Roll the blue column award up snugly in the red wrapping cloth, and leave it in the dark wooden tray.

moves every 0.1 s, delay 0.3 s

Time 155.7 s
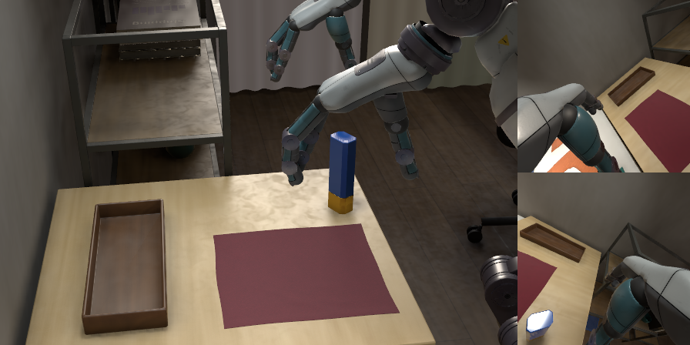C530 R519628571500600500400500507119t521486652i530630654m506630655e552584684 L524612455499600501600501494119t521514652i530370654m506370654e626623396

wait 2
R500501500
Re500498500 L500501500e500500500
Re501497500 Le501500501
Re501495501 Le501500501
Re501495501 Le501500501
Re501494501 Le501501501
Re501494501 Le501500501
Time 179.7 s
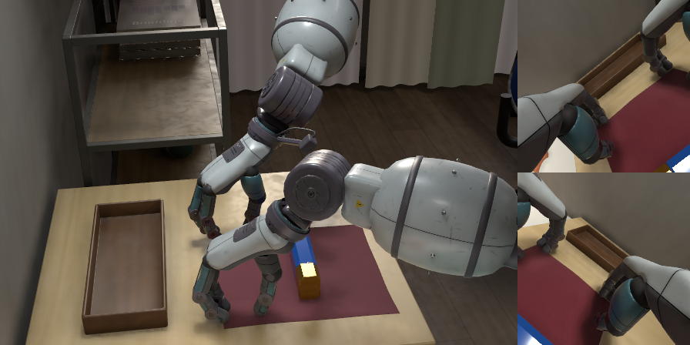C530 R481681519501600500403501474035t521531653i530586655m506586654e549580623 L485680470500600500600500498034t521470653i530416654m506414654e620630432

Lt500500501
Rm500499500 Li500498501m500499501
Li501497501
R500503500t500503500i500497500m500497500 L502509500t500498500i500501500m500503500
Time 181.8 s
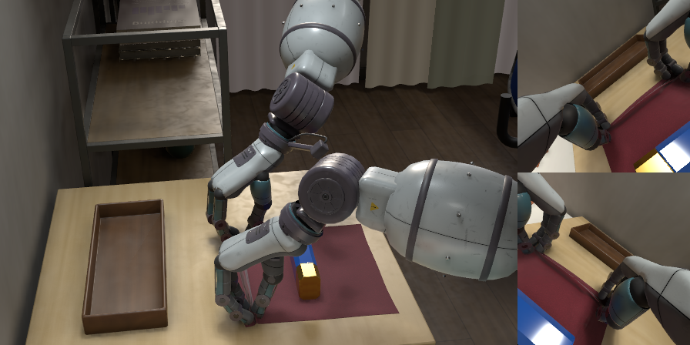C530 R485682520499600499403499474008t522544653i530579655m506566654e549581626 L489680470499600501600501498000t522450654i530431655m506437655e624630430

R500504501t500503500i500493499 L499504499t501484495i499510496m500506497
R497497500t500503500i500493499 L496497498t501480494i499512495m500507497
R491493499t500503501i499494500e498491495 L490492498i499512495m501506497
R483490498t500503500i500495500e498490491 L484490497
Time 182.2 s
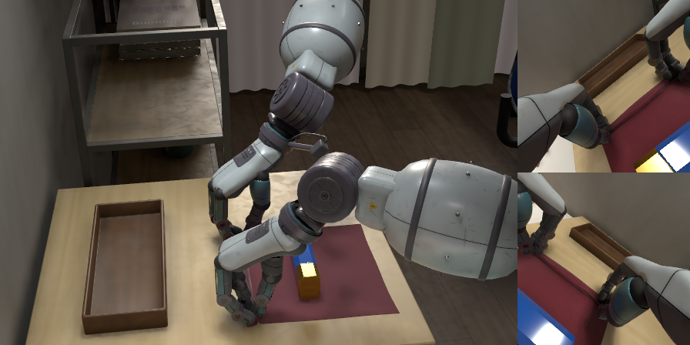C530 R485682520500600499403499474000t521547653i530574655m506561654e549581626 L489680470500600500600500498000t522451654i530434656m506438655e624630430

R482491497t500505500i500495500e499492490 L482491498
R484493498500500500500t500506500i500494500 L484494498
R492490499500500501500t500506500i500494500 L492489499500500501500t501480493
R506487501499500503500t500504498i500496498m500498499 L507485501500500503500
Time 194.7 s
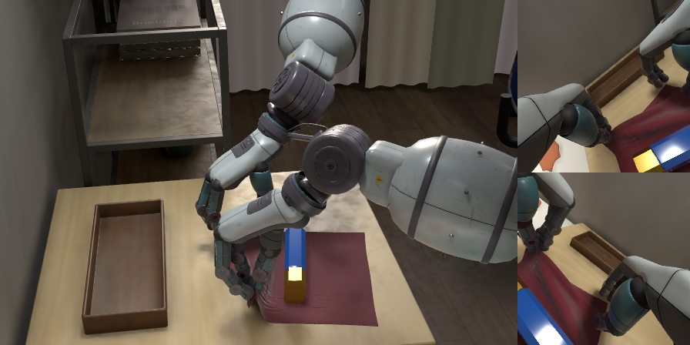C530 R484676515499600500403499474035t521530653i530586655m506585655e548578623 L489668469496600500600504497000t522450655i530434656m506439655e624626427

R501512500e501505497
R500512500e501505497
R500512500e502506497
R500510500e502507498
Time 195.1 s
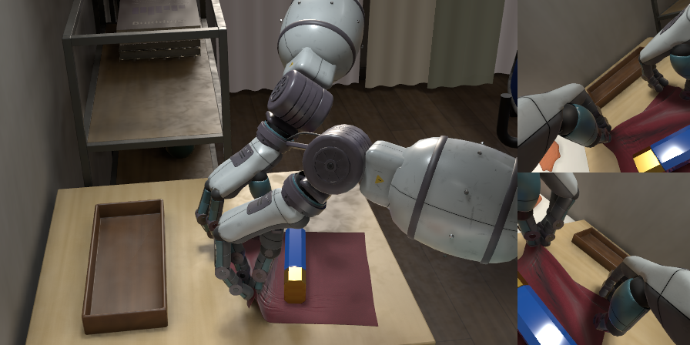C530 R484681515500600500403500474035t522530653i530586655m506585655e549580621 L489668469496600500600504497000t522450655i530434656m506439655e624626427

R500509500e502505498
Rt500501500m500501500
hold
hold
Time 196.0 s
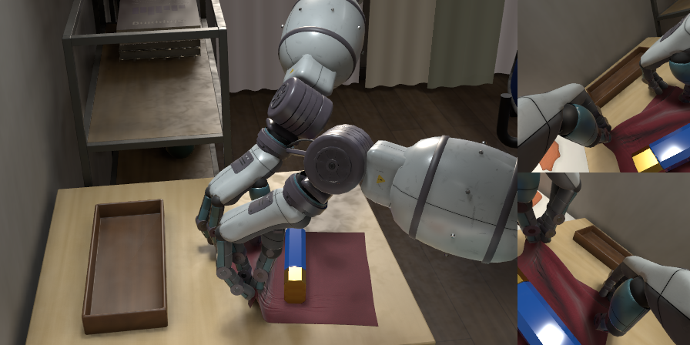C530 R484682515500600500403500474035t521530653i530585654m506586654e549581620 L489668470496600500600504497000t522450655i530434656m506439655e624626427

R503508502t501505500i500495500m500495500
R503508502t501504500i500495500m500495500
R503508502t501504500i500495500m500495500
R504508501t501504500i500494500m500495500
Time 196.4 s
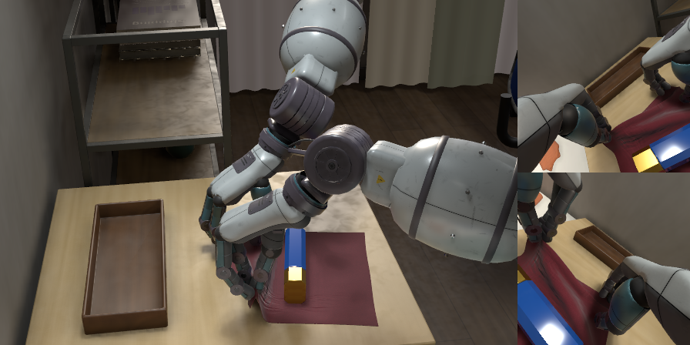C530 R485682515499600500403499474028t521533653i530583655m506580654e549581621 L489668469496600500600504497000t522450655i530434656m506439655e624626427

R504508501t500504500i500494500m500495500
R504508501t500504500i500493499m500495500
R505508502t500504500i500492499m500495500
R505508502t500504500i500493499m500495500
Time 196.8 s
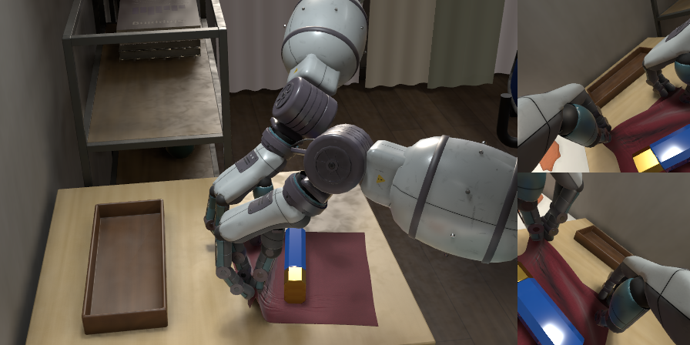C530 R486682515499600500403499474019t521537653i530580655m506574654e549581622 L489668469496600500600504497000t522450655i530434656m506439655e624626427

R504507502t500503501i500495500m500495500
Rt500502501i500495500m500495500
R503507502t500503500i500495500m500495500
Rt500504500i500495500m500495500
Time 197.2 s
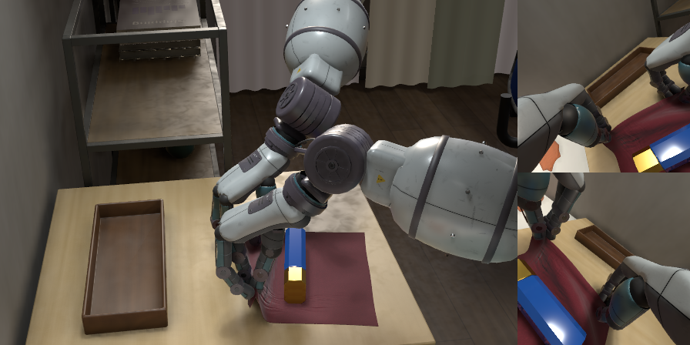C530 R487682516499600500403499474003t521545653i530571655m506566654e549581623 L489668469496600500600504497000t522450655i530434656m506439655e624626427

Ri500495500
Rt500504500i500494500
Rt500505500i500496500
R501508501t500504499i500496498m500498499
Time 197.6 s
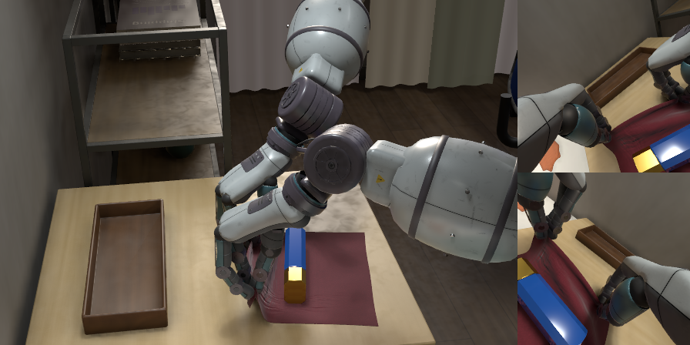C530 R488682516499600500403499474000t521547653i530566655m506562655e549581623 L489667469496600500600504497000t522450655i530434656m506439655e624626427

Rt501510497i500491497m500496498
R500506501t502515495i499487495m500494497
R498501502t502517494i499487495
R495496502e498495501
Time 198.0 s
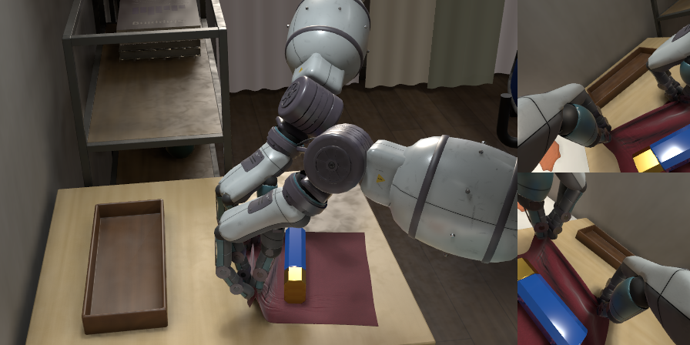C530 R488682516499600500403499474000t521548654i530565655m506561655e549581623 L489667469496600500600504497000t522450655i530434656m506439655e624626427

R490493503e498493501
R486491503m501496498e499493499
R485494504e500495499
R484496504e500496498
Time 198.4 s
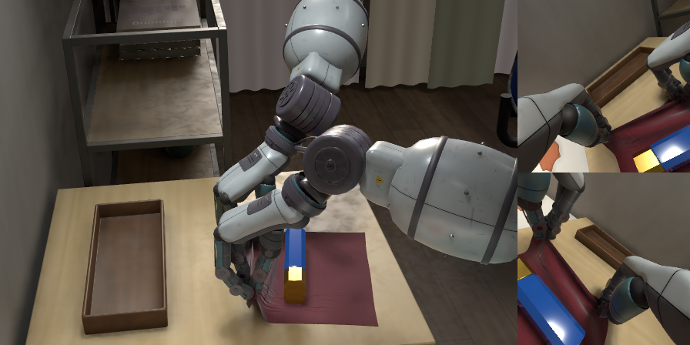C530 R485680517499600500403500474000t521547654i529563655m505560654e548580623 L489668469496600500600504497000t522450655i530434656m506439655e624627427

R484497504e499498498
R489493504499501501500e499496502
R500488505499501502500
R510485506
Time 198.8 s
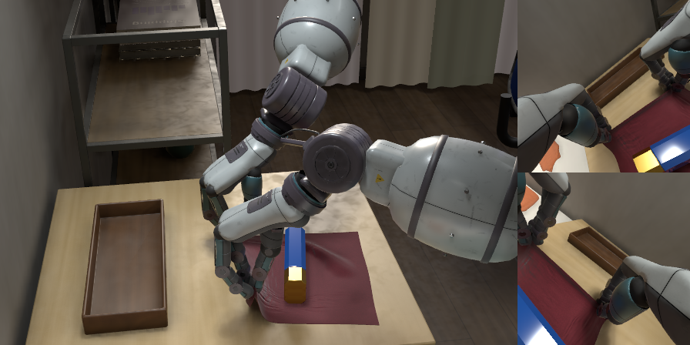C530 R479677518500600500403500474000t521547654i530563655m506560654e548578622 L489668470496600500600504497000t522450655i530434656m506439655e624627427

R515485507500500502500
R513489505500500502500
hold
hold
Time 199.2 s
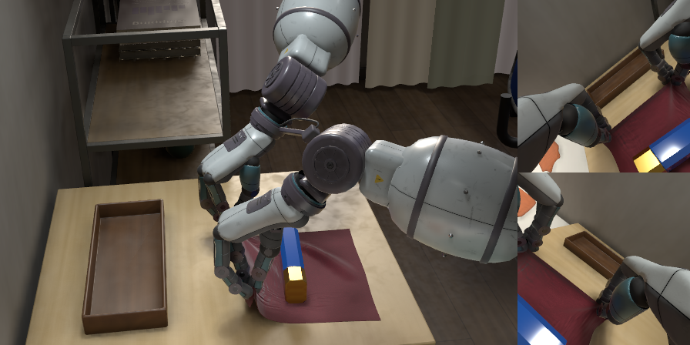C530 R482672519497600499403497475000t521547654i530563655m506560654e548575627 L489667470496600500600504497000t522450655i530434656m506439655e624626427

hold
hold
R500500502
hold
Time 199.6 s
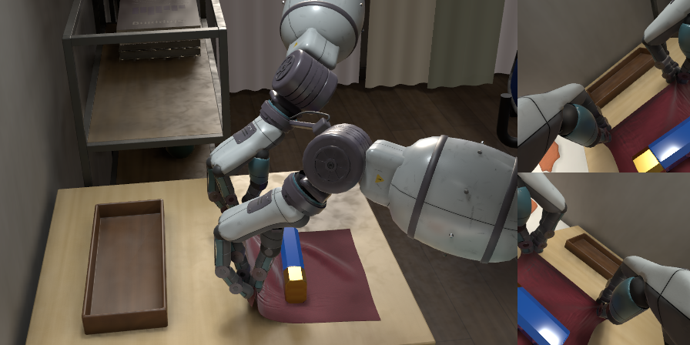C530 R484671519496600499403496475000t521547654i530563655m506560654e548574628 L489668470496600501600504497000t522450655i530434656m506439655e624627427

R502499502 L502500499
R509496503500500502500 L508497499500499502500
R518492504499500504500e500495513 L516492500500499504500
R526489505499500505500e500495516 L522488501499500505500
R529487505499500506500e501496516 L525487502499500506500
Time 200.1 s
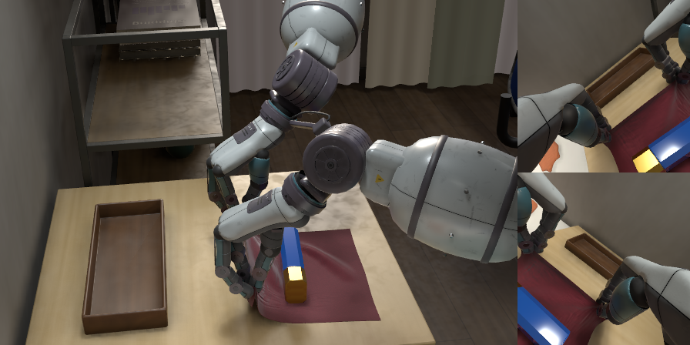C530 R484670519496600499403496475000t521547654i529563655m506560654e548574629 L489667470496600501600504497000t522450655i530434656m506439655e626626427

R530490505499500507500e502500516 L527490502500500507500
R530494505498500508500e503504515 L528494502500500508500
R530500506498500510500e504511514 L530500502500500510500
R530505505497500512500e505516512 L531505503500500512500
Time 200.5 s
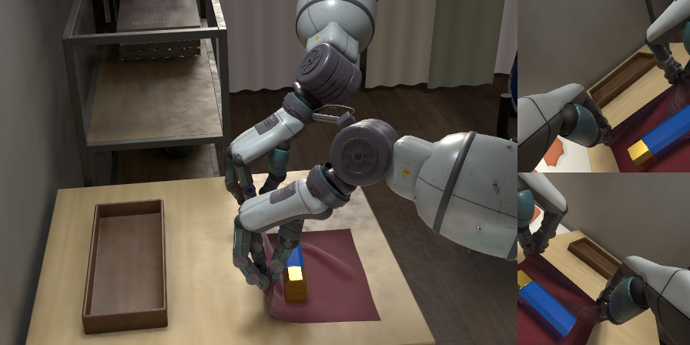C530 R495665521487599497404486475000t521547654i529563655m506559654e548573635 L499663471487599501599513498000t522450655i530434656m506439655e637625422

R529510505497500513500 L531511503500500514500
R526514505497500513500 L527514502500500515500
R520516504497500513500 L522518502500500513500
R514515503497500510500t502518494i500490496 L516516501500500510500i499511495m500505497
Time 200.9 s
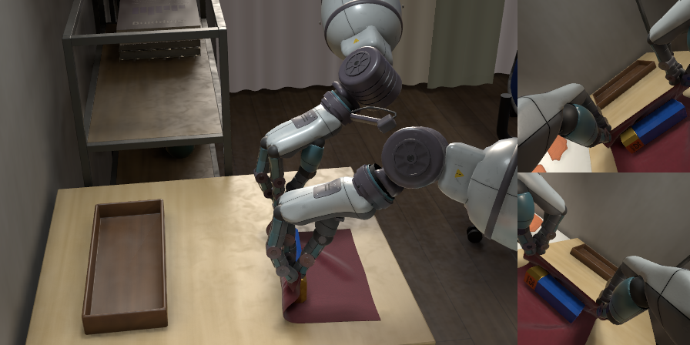C530 R506666522472596493408471476000t521547654i529563655m506559654e550579640 L510664472471596501596529498000t522451655i530435656m506439655e655628422

R509509502498500506500t502510496i500497498m500503499 L509510500499500506500t501489496i500504498m500499499
R505503501t501498499i500510501m500513501e501502499 L505504499t500504498i500494500m500487500
R504501501t500490499i500514499m500515500 L503501499t500512499i500485500m500480502
R504501501t500488500i500517499m500514500 L504501499t500514499i500484499m500484500
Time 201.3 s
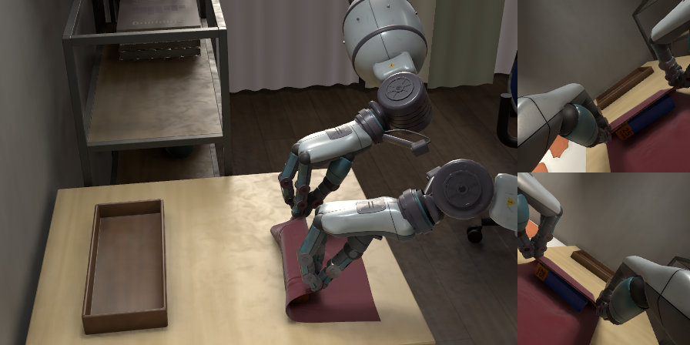C530 R512671523460591489412458477000t521547654i530563655m506559654e553588641 L516669473458591501591542498000t522451655i530435655m506439655e670635429

R505501501i500512499m500510500 L505501501i500489499
R505500500t500496500i500505500m500506501 L504499501t500504500
Rt500499500 L503500501i500500499
Li500501500
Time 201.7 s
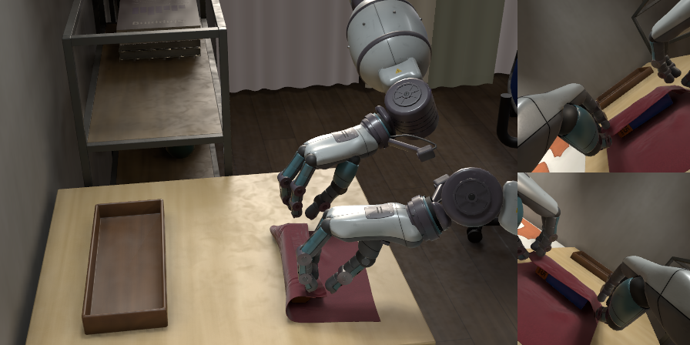C530 R513671523459590489413457477022t521536653i530580654m506577654e553588641 L518670473457590501590543498024t521464653i530420655m506420655e672635429

hold
R500500500
hold
hold
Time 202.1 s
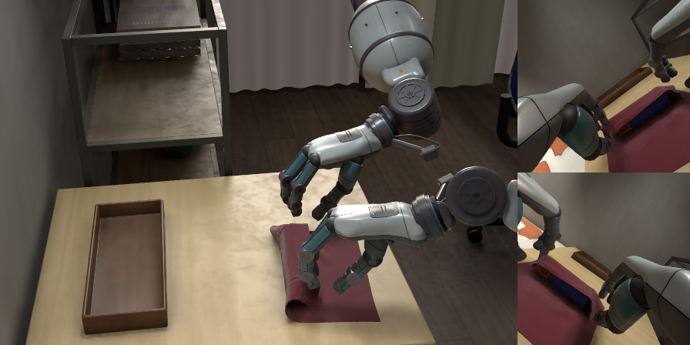C530 R514671523459590489413457477025t521535653i530581654m506580655e553588641 L519670473457590501590543498025t521465653i530420654m506419654e673635429

hold
R501490500t500499500i500501500m500502500 L501489500t500501500i500498500m500499500
R501479503e496486506 L501478501500500499500e495489488
R497472514501499497500e496474517 L497472504501499494500e479482480
R491476528502498493500t500498500i500502500m500502500e498468530 L492477508501499488500t500501500i500499500m500499500
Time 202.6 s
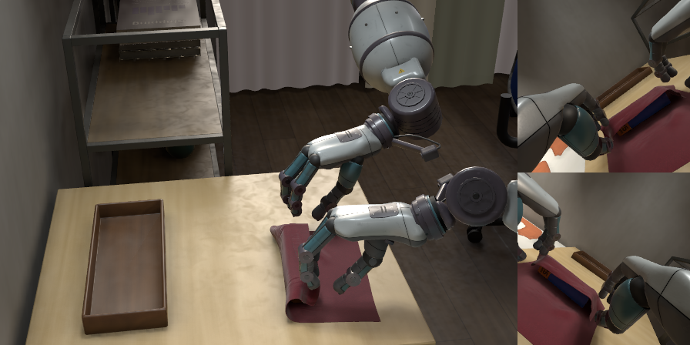C530 R514670523459590489413457477025t521535653i530581654m506580655e553588641 L519669473458591501591542498025t521465653i530420655m506419654e673634429

R483482541503498489500t500495500i500505500m500505500e502465541 L486484512501499483500t500505500i500496500m500495500
R479489548504497487500t500492500i500508500m500508500e505464545 L485493514500499480500t500508500i500493500m500492500
R477492551504497487500t500490500i500510500m500510500e508463544 L484496514500499479500
R478493549503497487500t500489500i500511500m500511500e509464539 L484496513500499480500
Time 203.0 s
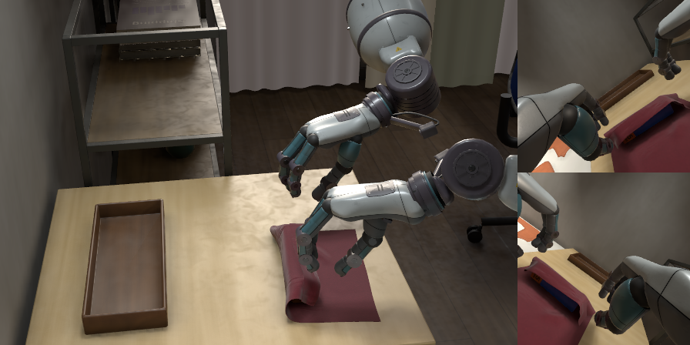C530 R512661532466593491410465474031t521533653i530583654m506584655e552576652 L517660476470595501595530499029t521467653i530417655m506417654e660627421

R482493540503498489500t500489500i500511500m500511500e508469530 L485496513501499480500
R488495530502498491500t501488500i500511500m500511500e506477521 L485498513501499480500
R493497516t501488500i500511500m500511500 L484500513501499480500
L484502513501499480500
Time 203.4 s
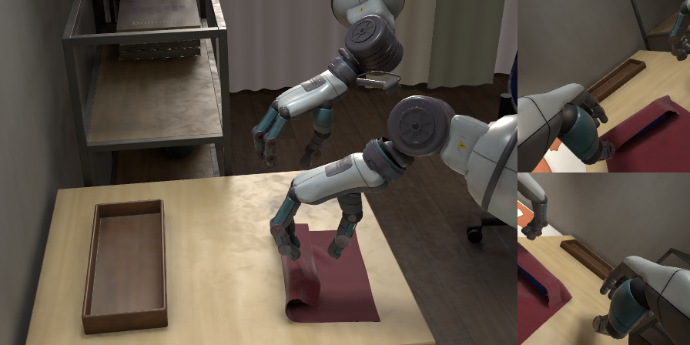C530 R504658552482598495407481470057t521520653i530597654m506597655e556562667 L512659482498600501600502501042t521473653i530411655m506410654e637625422

L485505514501499480500
L485506513500499481500
L485507512500499481500
L485508513500499480500
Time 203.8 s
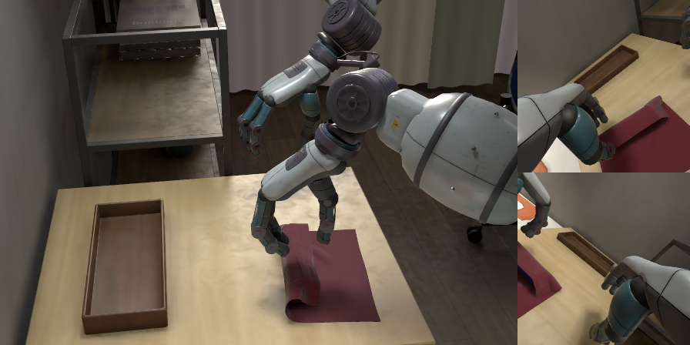C530 R503658556487599495406486468079t522508653i530607654m506608655e557559670 L507659487526597502597474502042t521473653i530411655m506410654e616626430

L485508513500499480500
L486508513500499481500
L488506510500499485500
L492505508500499489500e475490514
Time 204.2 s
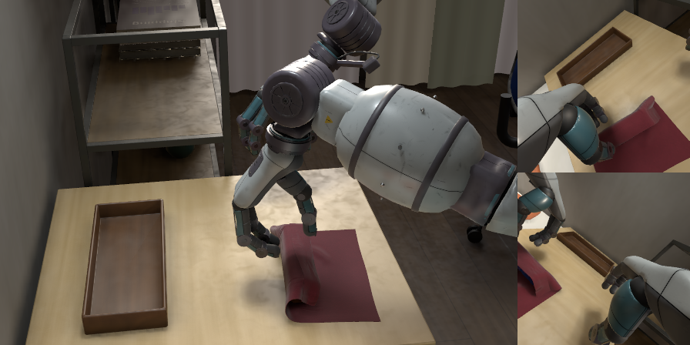C530 R503657556486599495406486469079t522508653i530608654m506608655e557559670 L503662492551586503586449503042t521473653i530411655m506410654e598626442

L496503504500500494500e486490505
hold
hold
hold
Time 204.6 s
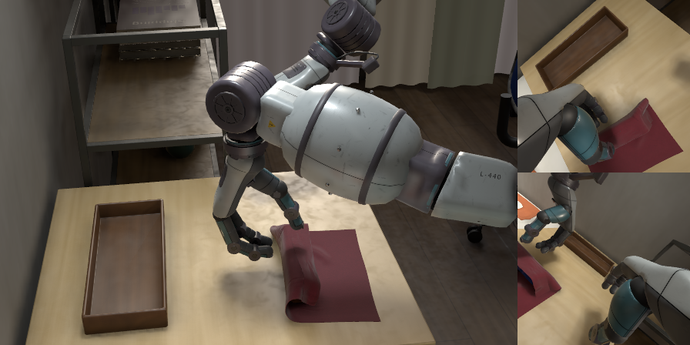C530 R503658556486599495406486469079t522508653i530608654m506608655e557559670 L499664496565575504575434503042t521473653i530411655m506410654e587623449

hold
L503509500500500503500t500496500i500503500m500503500
L508517501499500505500t500495500i500502500m500501500
L512521501499500505500t501490498i500505499m500502499
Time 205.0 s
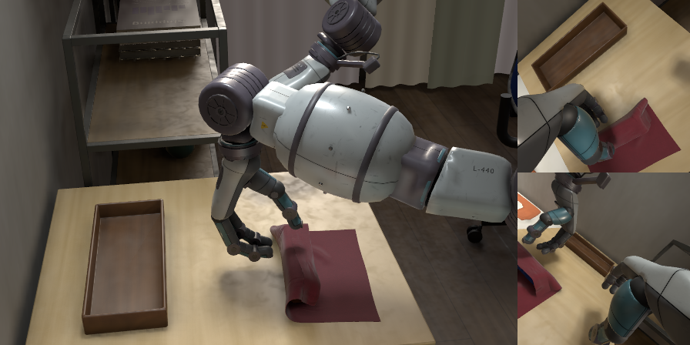C530 R503658556486599495406486468079t522508653i530608654m506608655e557559670 L500664496565576503576435503042t521473653i530411655m506410654e587623449

L511517501500500504500t500499500i500501500m500502500
L508516501500500502500
L505515500
Lt500502500
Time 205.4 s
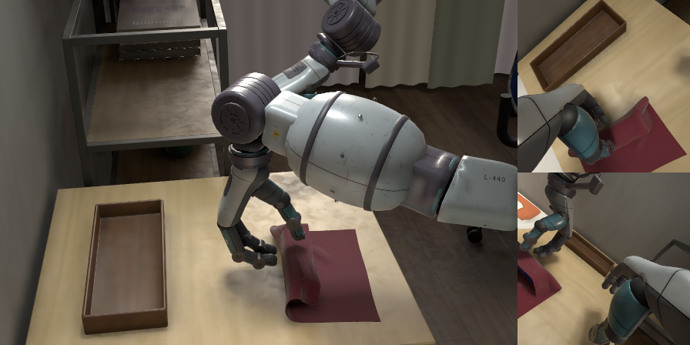C530 R503657556486599495406485468079t522508653i530608654m506608655e557559670 L503671496561580503579439504032t522466653i530415654m506413654e594626447

L500503500
hold
Lt500498500
Lt500497500
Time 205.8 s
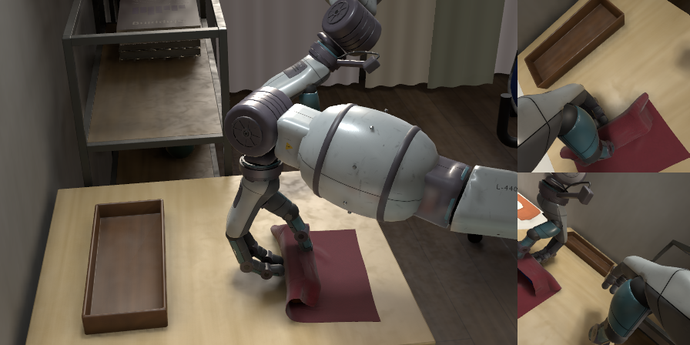C530 R503657556486599495406486469079t522508653i530608654m506608655e557559670 L504674496560580503580440504037t521472653i530414655m506414654e595627447

L502501500500500503500
L504500501500500507500t500496499
L507499500499500511500
L509498500499500516500t501496499
L512498500499500520500t501496500i500501500
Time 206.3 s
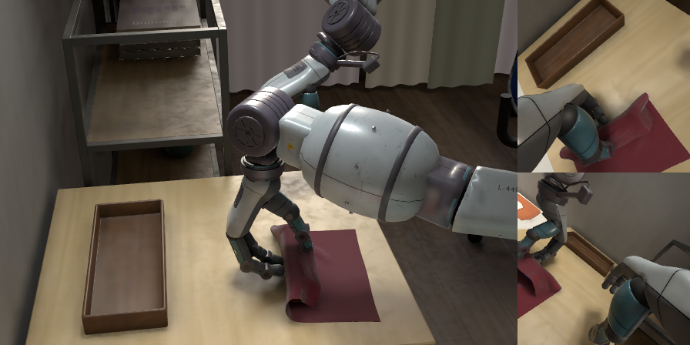C530 R503658556486599495406486468079t522508653i530608654m506608655e557559670 L505674496557582503582443504037t521472653i530414655m506414654e598628445

L513498501499500521500
L513499501499500521500m500501500
L513500501499500521500
L513501501499500521500i500503500
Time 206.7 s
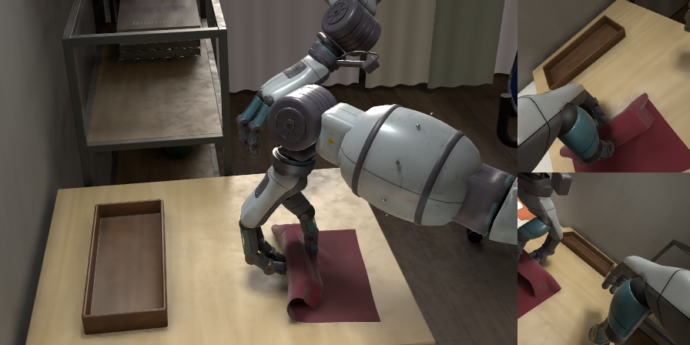C530 R503657556486599495406486468079t522508653i530608654m506608655e557559670 L508673496532595501595468505036t521469653i530413655m506413655e611629437

L513502501499501521500m500502500
L513503501499501521500i500503499
L513504501499500521500i500503499
R500500500 L513505501499500521500i500503499
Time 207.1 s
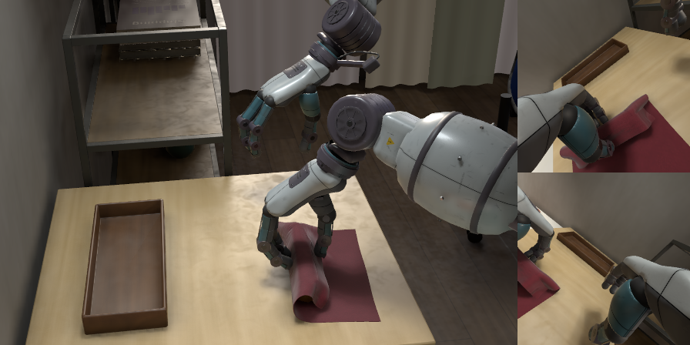C530 R503658556486599495406486468079t522508653i530608654m506608655e557559670 L511673496507600500600493505036t521470653i530413655m506414655e627630430

L513505502499500521500i500503499
L512505502499500521500
L512505502499500521500i500503499
L511505501499501521500i500503500e549518517
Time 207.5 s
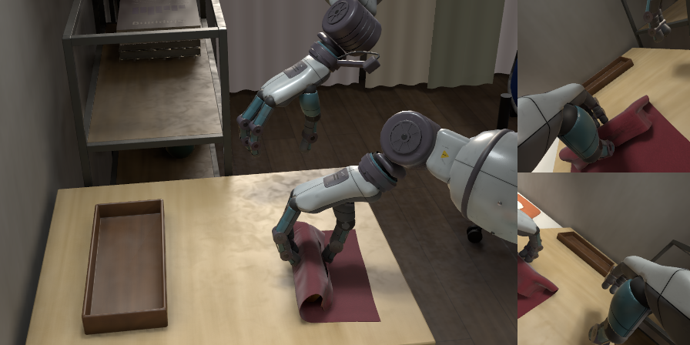C530 R503658556486599495406486468079t522508653i530608654m506608655e557559670 L515674497474597499597526505036t521470654i530414654m506414655e645633427

L511506501499501521500e551522526
L510506501499500519500t500497499i500503500m500501499e548524532
L508506502499500515500
L507503501499500510500
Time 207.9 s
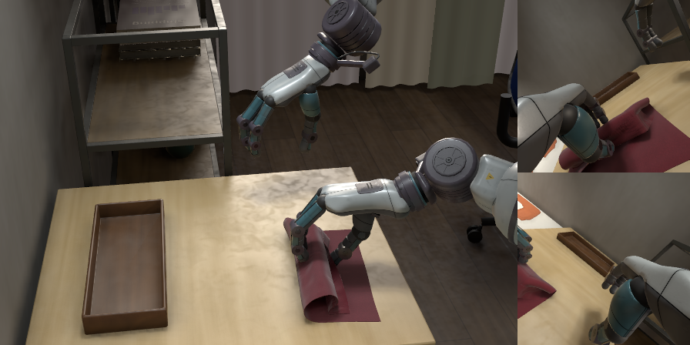C530 R503658556486599495406486468079t522508653i530608654m506608655e557559670 L518675497448586498586552504035t521470654i530414655m506414655e664640433

L509498501
L508488501500499498500
L503477500500499490500t500501500i500499500m500499500
L497476499501500484500i500498500e457469457
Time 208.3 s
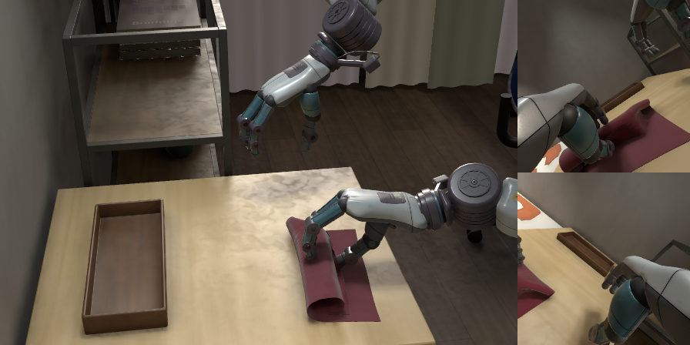C530 R503657556486599495406486468079t522508653i530608654m506608655e557559670 L521675497439579497579561504031t522468653i530417654m506415654e676645442

L493486499501500481500m500499501e449469460
L491496498501500479500t500501500i500498500
L489498499501500479500
L489497499501500479500
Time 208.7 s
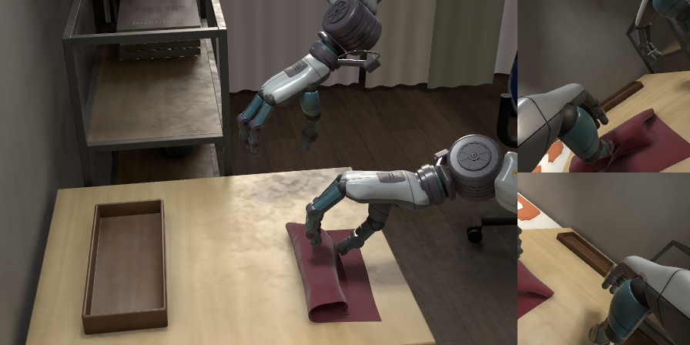C530 R503658556486599495406486469079t522508653i530608654m506608655e557559670 L521668497457590498590543505034t521469653i530415654m506414654e663636430

L489498499501500479500
L489499498502500479500
L489498499502500479500
L489499499502500479500
